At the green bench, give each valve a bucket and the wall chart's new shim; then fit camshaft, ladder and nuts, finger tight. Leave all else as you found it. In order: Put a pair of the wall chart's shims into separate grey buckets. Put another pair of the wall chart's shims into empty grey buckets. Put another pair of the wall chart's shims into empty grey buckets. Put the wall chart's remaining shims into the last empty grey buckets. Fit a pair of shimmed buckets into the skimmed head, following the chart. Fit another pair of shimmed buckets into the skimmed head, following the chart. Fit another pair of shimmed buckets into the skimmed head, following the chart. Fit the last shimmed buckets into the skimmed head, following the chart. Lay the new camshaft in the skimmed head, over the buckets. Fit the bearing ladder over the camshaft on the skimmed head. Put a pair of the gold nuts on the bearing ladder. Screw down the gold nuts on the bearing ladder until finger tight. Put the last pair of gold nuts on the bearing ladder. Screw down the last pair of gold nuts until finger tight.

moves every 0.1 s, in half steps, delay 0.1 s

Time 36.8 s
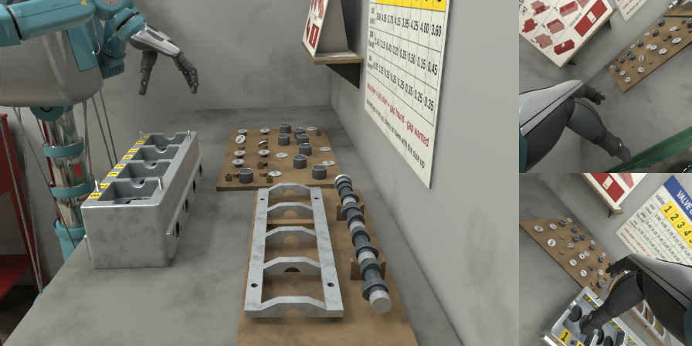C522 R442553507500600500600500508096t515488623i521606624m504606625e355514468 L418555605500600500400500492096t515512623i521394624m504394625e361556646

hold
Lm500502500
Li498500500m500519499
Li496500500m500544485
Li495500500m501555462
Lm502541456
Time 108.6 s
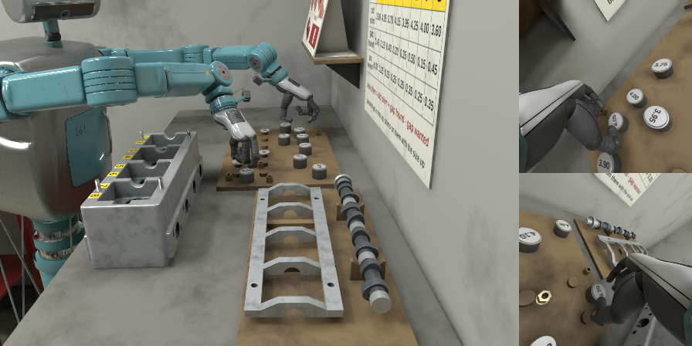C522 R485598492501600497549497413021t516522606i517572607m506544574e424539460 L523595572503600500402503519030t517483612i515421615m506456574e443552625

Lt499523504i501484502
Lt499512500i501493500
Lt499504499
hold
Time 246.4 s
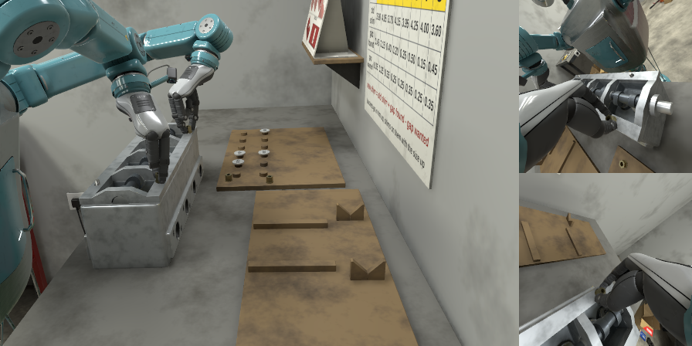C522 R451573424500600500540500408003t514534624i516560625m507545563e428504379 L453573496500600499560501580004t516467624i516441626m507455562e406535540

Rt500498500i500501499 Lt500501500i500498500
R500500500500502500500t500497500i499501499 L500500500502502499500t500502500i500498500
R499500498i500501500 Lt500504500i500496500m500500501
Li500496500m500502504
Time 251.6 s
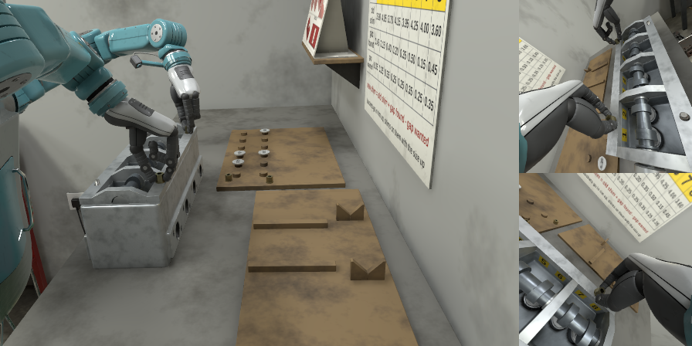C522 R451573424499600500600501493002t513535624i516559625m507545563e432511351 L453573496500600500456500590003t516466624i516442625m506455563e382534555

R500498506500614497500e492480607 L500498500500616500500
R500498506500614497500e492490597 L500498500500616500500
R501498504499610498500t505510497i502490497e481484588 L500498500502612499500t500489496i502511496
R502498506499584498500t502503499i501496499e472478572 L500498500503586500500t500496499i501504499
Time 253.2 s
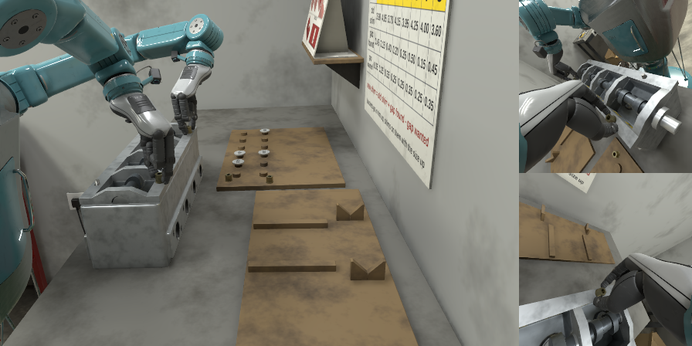C522 R451573425500600500572500431010t514529625i515565626m507544568e426501376 L453573496500600501520499598010t516471624i515436626m507457570e400536545

R500500500502398499500 L499500498499386498500m500500502
R500500500500402500500e504516404 L499500498499388498500m500500502e427492534
R500500500500406500500m500500501 L499498498499396498500m500500502
R499500498500410500500m500500501 L499498498497400500500m500500502
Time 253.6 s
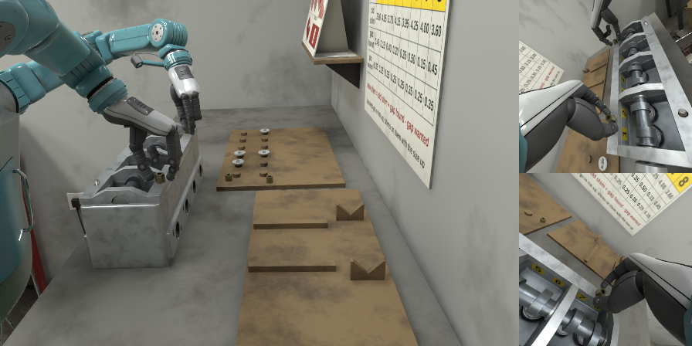C522 R451573425500600500600500497010t515529625i515565626m506543573e427502357 L453573496500600501441499581010t516471624i515436626m507457572e383535555

R500500497498412501500e501540412 L502500499497400500500
R502500499498412501500 L502500499499400498500
R500500500500410500500 L500498500500400500500e523462480
R502502499501408502500 L501500502500398500500
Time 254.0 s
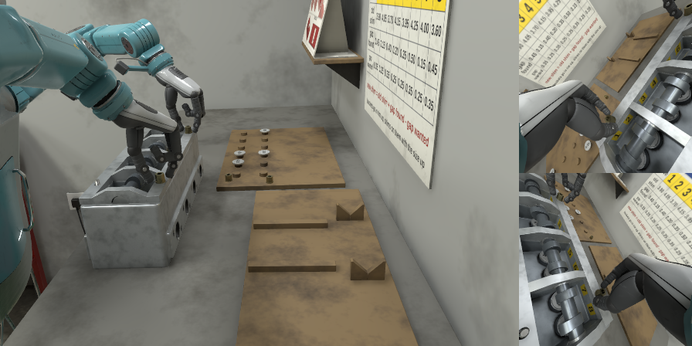C522 R451573425500600499581500559010t515529625i515565626m506543574e427511339 L453573496500600500402500521010t516471624i515436626m507457574e379531555

R502500499500408500500 L503500500499398498500
R503500500500410500500e524578479 L502500499499398498500e564448445
R501500502500408500500e535590501 L502498499500396500500
R502502499500404500500 L503500500500392500500
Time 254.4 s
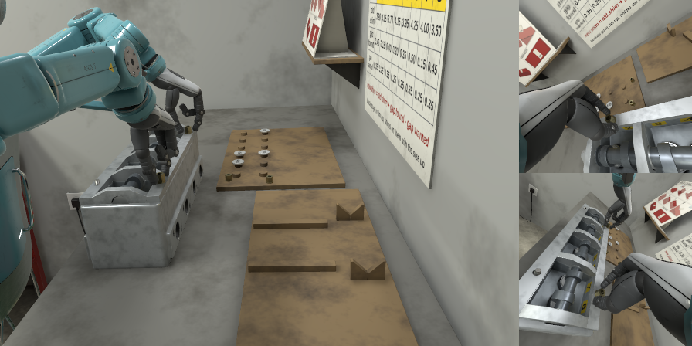C522 R451572425500600500527500596010t515529625i515565626m506543574e430524331 L453573496500600500414500449010t516471624i515436626m507457574e389521547

R502502499500398500500 L502500499500388500500e568462417
R498500501500396500500 L500502500500388503500e555452410
R498500501502396499500t500506500i500494500 L500500500501386502500t500496500i501507499e542450408
R500500500502396499500 L500498500500386500500e535462415
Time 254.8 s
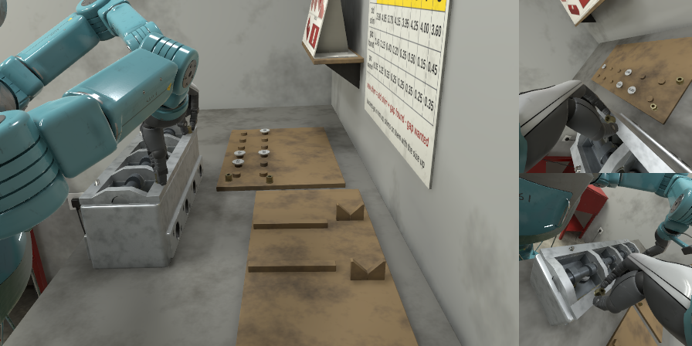C522 R451573424499600500455500589010t515529625i515565626m506543574e438537339 L453573496499600500478500402010t516471624i515436626m507457574e403512530

R500502500499408498500i500493500 L500500500502400499500t499496500i500506500
R498502501499434498500t500502499i500496499 L500502500500430500500t500496500i499500500e521500463
R498502501499480498500t501508497i502491497m500500499 L499502498500482500500t500496500
R500500500499542498500t501514495i502487495m500500497 L499500498500548500500t500498499i501505498
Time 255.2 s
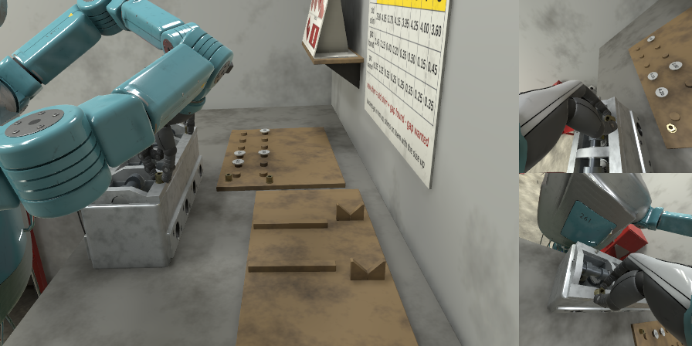C522 R451573425500600500414499551003t515533625i516559626m506543574e443540354 L453573496500600500539500408004t515467624i515439626m507457574e409508517

R502500499499586498500t501516495i502486495e479490420 L499500498500594500500t500493498i502512497m500500498
R500500497500600500500t502516495m500500497 L499500498500612500500t500488495i503518494m500500497
R499500498500602500500i503486494m500500497 L499500498500614500500t500486495i503518494m500500497
R500500500502604499500m500500497e463462429 L499498498499614498500t500486495m500500497
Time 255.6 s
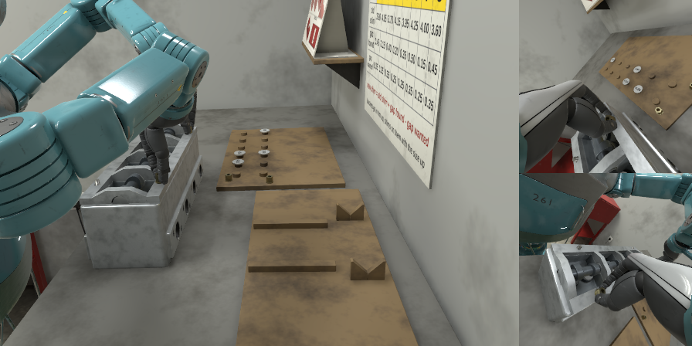C522 R451573425500600499457501590001t514535624i516558625m506544571e439539342 L453573496500600500474500403002t516466624i516441626m507457572e404506524

R500498500502602499500m500500497 L497498500499614498500m500500497
R497498500502598499500 L496498501500610500500m500500497
R497498500503596500500t504515495m500500497 L497498500500604500500m500500497
R497498500503594500500 L497498503500604500500e433558569
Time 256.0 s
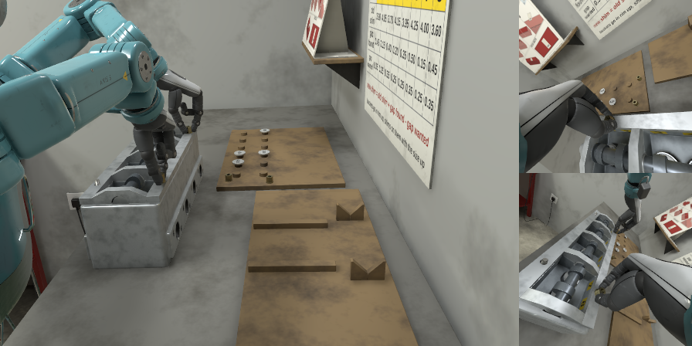C522 R451573424500600499528501596001t513535624i517558625m506544567e432530331 L453573496500600500412500452001t517465624i516443625m507457568e391513541

R497498500500594500500m500500497 L497498503500604500500m500500497
R498498501500592500500e497442545 L498498504500600500500
R498498501502588499500m500501498 L498498504497596500500
R497498503500586497500 L501498504497594500500m500499498
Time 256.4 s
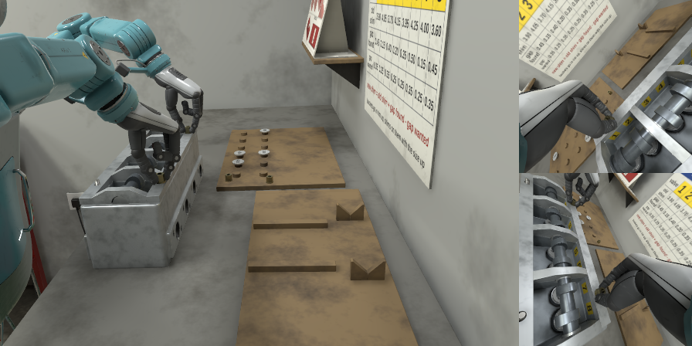C522 R451573424499600500582501558001t514535624i517558625m506544564e430519335 L453573496499600501403499525001t517465624i516443625m507457565e379524553

R498498504499586498500 L502498506499594498500e512544508
R500498503500588500500e501456587 L502498506499596498500e530546501
R500498503500592500500t506515495i501485495m500500499 L502498506500602500500
R500498503499596498500 L504498505500608500500
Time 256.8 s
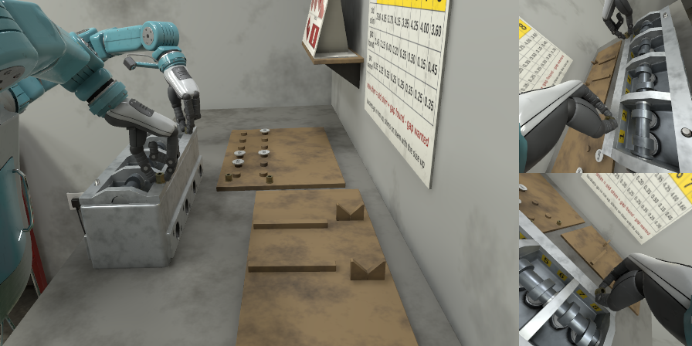C522 R451573424499600500600501498002t514535624i517558625m506545563e431510351 L453573496500600501442499581001t518465624i516443625m507456563e380533556

R500498503499600498500e496482596 L504498505497610500500
R500498503499602498500 L505498503497612500500
R500498503499604498500e491494584 L505498503500614500500t497486495m500499499e590498438
R500498503499598498500t503510497i502489496e482486577 L506498500500608500500t498490497i502511496
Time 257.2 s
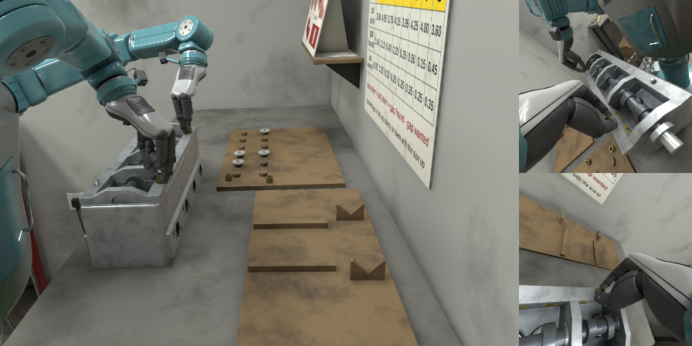C522 R451573424499600500573500432001t516535624i516559626m506545562e430506370 L452573496500600500519500598001t518465624i516443625m507455563e395536549

R503498503499574498500t500503499i500497499e473478560 L506498500500582500500t499497499i500503499m500501500
R503498503502548499500t499499500i500501500 L504498499500550500500t500501500i500499500m500501501
R501498502502526499500t500498500i500501500 L504498499500524500500t500501500
Rt500497500i500501500e495496507 Lt499502500i500499500
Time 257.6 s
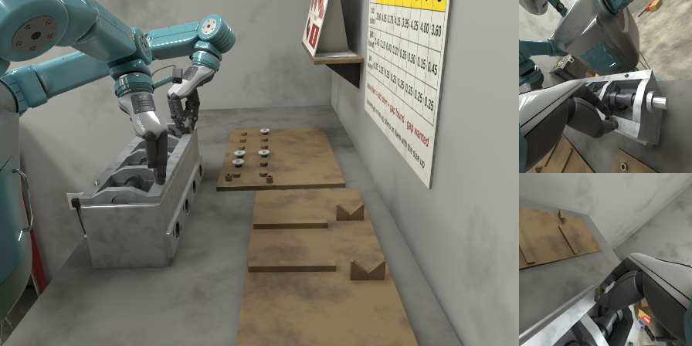C522 R451573425500600500533500406004t515534624i515562626m506545562e427504382 L453573496500600500565500576004t519466624i516441626m507456563e407535538

Ri500501500 Lt499502500i500499500
Rt500496500i499503499 Lt499504500i499498499
Rt500498500 Li499498499
Ri500502500m500500501 Lt499501500i499498499
